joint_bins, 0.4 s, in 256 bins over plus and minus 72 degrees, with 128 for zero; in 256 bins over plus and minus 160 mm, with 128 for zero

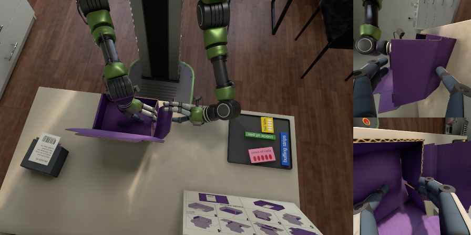R joints -26 10 75 -1 -86 -61, 480 61 54, 4 63 -77, 4 77 63, 57, tips 0 -57 145, 12 15 146, -12 19 147. L joints 19 9 60 46 -88 -116, 471 130 102, 4 -100 -3, 0 3 -100, 100, tips 0 60 146, 12 -57 147, -12 -58 147. Torso joints 757. Base. Camera 879 194 1034, -39 -3 -92, -12 99 2

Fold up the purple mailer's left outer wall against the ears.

140 124 126 152 138 109 126 128 128 128 128 132 129 128 129 129 126 128 124 136 128 126 198 128 128 128 128 128 128 128 128 128 128 128 128 128
